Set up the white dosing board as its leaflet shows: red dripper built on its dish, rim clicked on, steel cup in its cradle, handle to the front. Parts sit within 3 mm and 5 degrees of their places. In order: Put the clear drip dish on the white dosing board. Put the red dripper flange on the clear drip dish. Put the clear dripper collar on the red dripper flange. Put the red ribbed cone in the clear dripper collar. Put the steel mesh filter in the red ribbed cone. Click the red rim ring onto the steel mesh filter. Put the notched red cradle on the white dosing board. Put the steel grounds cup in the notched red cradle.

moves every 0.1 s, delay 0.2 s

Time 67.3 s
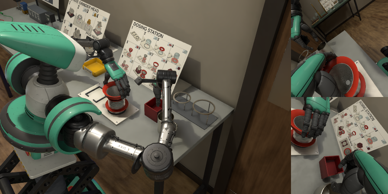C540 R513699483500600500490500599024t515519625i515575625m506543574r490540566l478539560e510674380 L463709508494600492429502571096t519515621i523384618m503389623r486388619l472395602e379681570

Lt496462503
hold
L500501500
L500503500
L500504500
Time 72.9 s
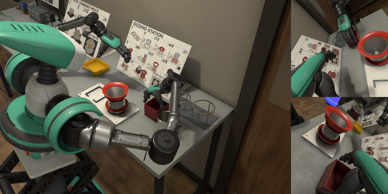C540 R510721498500600500427500568096t515488623i521603625m504606626r487607621l473601604e516685403 L459692550500600500406500533096t515530613i521377613m504376614r488376611l471381591e360673570

hold
hold
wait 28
Rt500503501i500497501r500499500l499500500 L498499500500499500500
Rt500510502i500492502m500495500r500494500l500495503 L492500505500498500500
Ri500492501 L483500512500495500500
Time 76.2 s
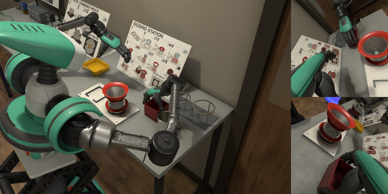C540 R510723498500600500427500568096t515488623i521606624m504606626r487607621l473602603e515686402 L459692550500600500406500533096t515530613i521377613m504376614r488376611l471381591e360673570

Rr500494500l500496502 L471501521500492500500
Rt500499500i500497500m500495500r500494500l500497501 L462502528500488500500
Ri500496500r500494500l500497501 L456503531500486500500
Ri500496500m500495500r500494500l500498501 L455502533500484500500
Ri500496500m500495500r500494500l500496502 L455502533500483500500
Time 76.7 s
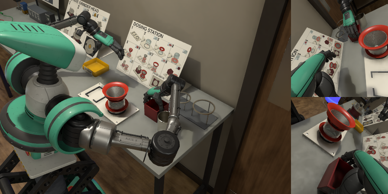C540 R510723498500600500427500568087t515497625i521597626m504601625r487600621l472597606e515686402 L451692556500600500403500524096t515530613i521377613m504376614r488376611l471381591e347672565

Ri500502500m500495500r500494500l500490502 L454502533500482500500e459492469
Rm500495500r500499500l500496501e501496500 L454503533500483501500e464495469
R500498500m500495500l500502499 L455503534500484500500e470496470
R500492500m500495500 L457506532500486501500
R499484501500502500500t499504501i500499500m500499500r500499500l500501500 L460509529500487501500
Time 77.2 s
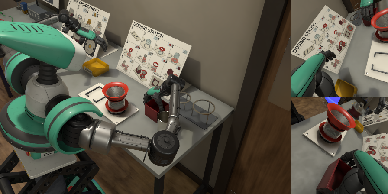C540 R509723498500600500427500568086t516492624i521595626m504592625r487591621l472589609e515685402 L425694574501600500400501491096t515530613i521377613m504376614r488376611l471381591e323667550

R495471504500506500500t500513502i500495501m500498500r500498500l500499501 L471513521500492501500
R489460507500510499500t500522502i500490501m500496499r500497500 L483513513500496500500
R483453510500514499500t500522502i500489501m500495500r500496500l500498501 L493509505
R479450512500517499500t500516500i500492500m500495500r500496500l500498501
R476450513499518499500t500487498i500505499m500498500l500498500e503475509
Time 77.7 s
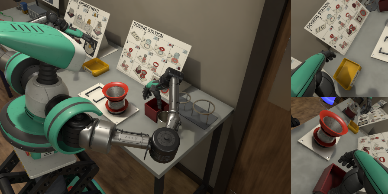C540 R507712499500600500433500574070t515505626i521591626m504589625r487590621l472591608e516681403 L407699587500600499404500473096t515530613i521377613m504376614r488376611l471381591e314665539

R476455513499518499500t500485498i500502499m500495500r500495500l500496500
R485473509t500488498m500495500r500495500l500496500
R494490504501504500500t500498499m500495500r500495500l500495500
Rt500502500i500497500m500495500r500495500l500495500
Rt500504500i500496500m500495500r500495500l500495500
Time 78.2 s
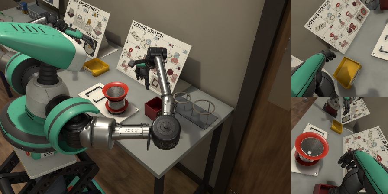C540 R496690505502600499456502590066t515503625i521587626m504582625r487583621l472586609e517670407 L407700588500600500404500473096t515530613i521377613m504376614r488376611l471381591e314666538

Rm500495500r500495500l500495500
Rt500503500i500496500m500495500r500495500l500495500
Rt500504500i500496500m500495500r500495500l500495500
Rt500498500i500506500m500514500r500513500l500512500
Rt500492500i500513500m500521500r500519501l501516499
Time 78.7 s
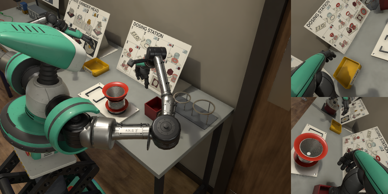C540 R496690505502600500456501590056t515507625i521582626m504574625r487576621l472578609e517671407 L407700587500600500404500473096t515530613i521377613m504376614r488376611l471381591e314666538

Rt500486500i500518500m500524500r500519500l501518496
Rt500484499i500514500m500519500r500516500l500515493
Ri500509499r500512499l500509496
Ri500505499r500509500l499506497
hold
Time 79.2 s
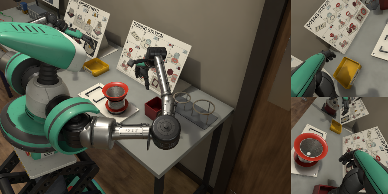C540 R497690505502600500456501590089t515495625i521599626m504598626r487596622l473597606e517671407 L407700587500600500404500473096t515530613i521377613m504376614r488376611l471381591e314666538

hold
hold
hold
R505506496500497500500 L500495500
R512514493500493500500 L500492500
R519522489500489501500 L500498500
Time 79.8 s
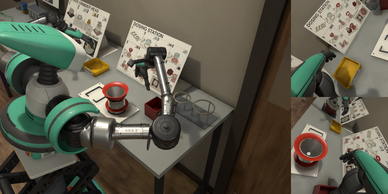C540 R497690505502600500456501590096t515490624i521604625m504604626r487605622l472603603e517671407 L407700587500600500404500473096t515530613i521377613m504376614r488376611l471381591e314666538

R522528487500485502500 L500505501
R523533486500484502500 L500506501
R521535488500485501500
R514530492500491500500
R506523496500496500500
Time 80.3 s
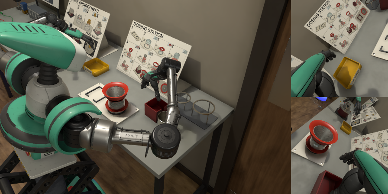C540 R506702500500600500438500579096t515490624i521604625m504604626r487605622l472603603e517677403 L407700588500600500404500473096t515530613i521377613m504376614r488376611l471381591e314666538

R502512498
R500504499
hold
hold
R500507500e500499499
R500515500
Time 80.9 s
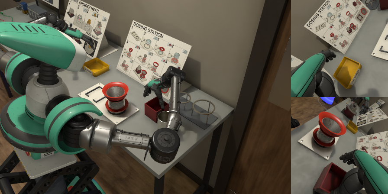C540 R510712498500600500432500573096t515490624i521604625m504604626r487605622l472603603e516682402 L407700588500600500404500473096t515530613i521377613m504376614r488376611l471381591e314666538

R500521500
R500523500
R500519500
R499513500
R499506500
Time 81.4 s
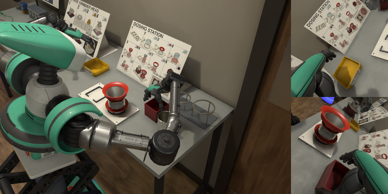C540 R510720498500600500432500573096t515490624i521604625m504604626r487605622l472603603e516684401 L407700588500600500404500473096t515530613i521377613m504376614r488376611l471381591e314666538

hold
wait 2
Rt500507501i500495501m500496500r500496500l500496502
hold
Rt500506500i500494500m500496499r500496500
Rt500499500i500496500m500496500r500496500
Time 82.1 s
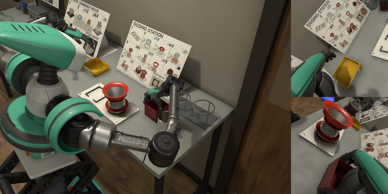C540 R509724498500600500432500573096t515491624i521603625m504603626r487604622l472602604e515685401 L407700588500600500404500473096t515530613i521377613m504376614r488376611l471381591e314666538

Ri500496500m500495500r500496500
Ri500496500m500495500r500496500l500503499
Ri500496500m500495500r500496500
Ri500501500m500495500r500496500
Rm500495500r500496500
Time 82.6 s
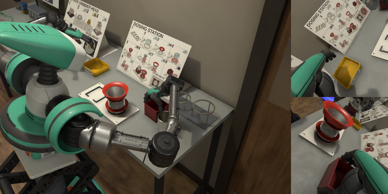C540 R509724498500600500432500573086t515493624i521595626m504595625r487597622l472600605e515685401 L407700588500600500404500473096t515530613i521377613m504376614r488376611l471381591e314666538

Rt500506501i500498500m500499500r500494500l500499500
Rt500517503i500491501m500497500
Rt500527503i500486501m500494500r500498500l500498501
Rt500527502i500487501m500492500r500497500l500497501
Ri500486500
R500500500t499524501m500491499r501495500l500498501
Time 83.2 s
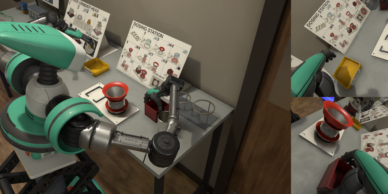C540 R509723498500600500432500573081t516497625i521593626m504593625r487593622l473596606e515685401 L407700588500600500404500473096t515530613i521377613m504376614r488376611l471381591e314666538

Ri500485500l499498501
hold
R500496500 L500497499
R500489500 L500493499
R497478502500503500500
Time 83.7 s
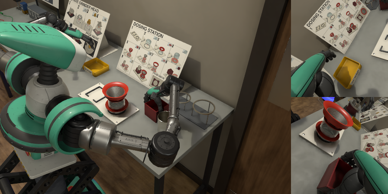C540 R509723498500600500432500573079t516498625i521592626m504593625r488593622l472593608e515685401 L407700588500600500404500473096t515530613i521377613m504376614r488376611l471381591e314666538

R492466504500507499500 L499502500
R487456508500511499500e503481502 L499506500
R482450510500514499500t497524501r500495500l501499500e503477504
R478449512500517499500
R476450514500518499500 L500500500
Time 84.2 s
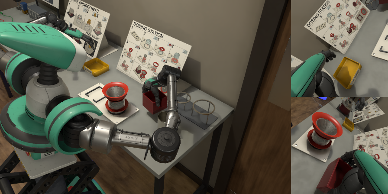C540 R506708500501600500441501581079t516498625i521592626m504593625r488592622l472592608e516680402 L407700588500600500404500473096t515530613i521377613m504376614r488376611l471381591e314666538

R472455516499518499500
R467461518499518499500
R462470521499519499500e499474526
R459480523500519499500e497475529
R457489524500519499500e495477533
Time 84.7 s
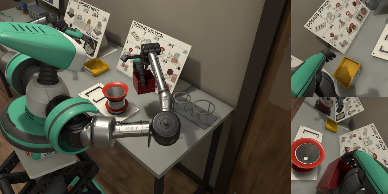C540 R491686508502600498470503595079t516498625i521592626m504592625r487592622l473591608e517669409 L407700588500600500404500473096t515530613i521377613m504376614r488376611l471381591e314666538

R456496523499519500500e493480536
R456499524499519500500e489478540
R456499524500519499500e485476541
R456499524500519499500
R455498524499519500500t496524501r500495500
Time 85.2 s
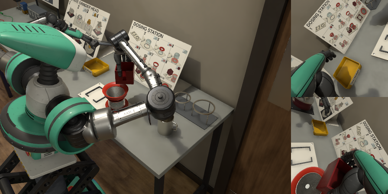C540 R469682520502600495503505600079t516498625i521592626m504592625r487592622l473591608e514657427 L407700588500600500404500473096t515530613i521377613m504376614r488376611l471381591e314666538

R455500525499519500500
R455501525499519499500
R456508524499518499500e461483542
R459519521499518500500e459483536
R468532516500518500500e464488528
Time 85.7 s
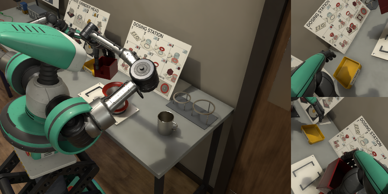C540 R448683531501600493534506594079t515497625i521592626m504592625r487592622l473591608e499646451 L407700588500600500404500473096t515530613i521377613m504376614r488376611l471381591e314666538

R480543510500517500500
R490550505500516500500
R495550503499514500500e490525520
R497543501499511500500e496531516
R498532500500506500500e501531511
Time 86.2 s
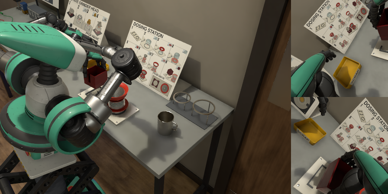C540 R434703539499600491563508577079t515497625i521592626m504592625r487592622l473591608e483644466 L407700588500600500404500473096t515530613i521377613m504376614r488376611l471381591e314666538

R499518500e502522506
R499507499500501500500e501509502
hold
hold
R500499500
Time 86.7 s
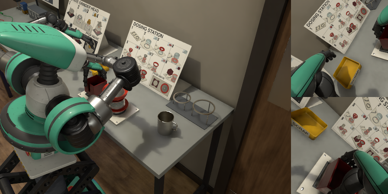C540 R433715539498600491570508571079t515497625i521592626m504592625r487592622l473591608e483656472 L407700588500600500404500473096t515530613i521377613m504376614r488376611l471381591e314666538

R501500501499500499500
R502503503498500497500e496506504
R502505503498500497500e496509505
R501506502e500512503
R501505500e502510501
R500504499
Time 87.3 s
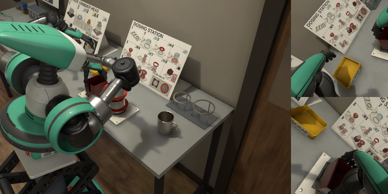C540 R434717540500599489570508571079t515497625i521592626m504592625r487592622l473592608e481658473 L407700588500600500404500473096t515530613i521377613m504376614r488376611l471381591e314666538

R499502500
R498501502m501492500l500501500
R499500502502500502500
R501501499504500504500
R504500498504500503500l500502499
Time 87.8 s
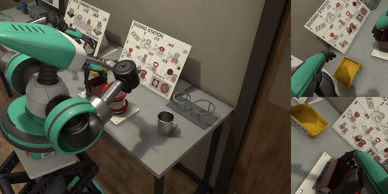C540 R434719540501599489570508571079t515497625i521592626m504592625r487592622l473592608e481661474 L407700588500600500404500473096t515530613i521377613m504376614r488376611l471381591e314666538

R505500499
R503501500502500499500t499523501l500496501
R500502499503500497500e501504500
R498502498503500496500
R497503497503500497500t498524501m500493499r501495501l500499501e499508502
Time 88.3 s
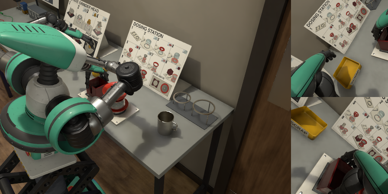C540 R435720541497600494570506571079t515497625i521592626m505592626r487592622l473593607e485662472 L407700588500600500404500473096t515530613i521377613m504376614r488376611l471381591e314666538

R498502497502500498500
R499501498
Rt499524502r500496500l500499500
hold
Rl500498501
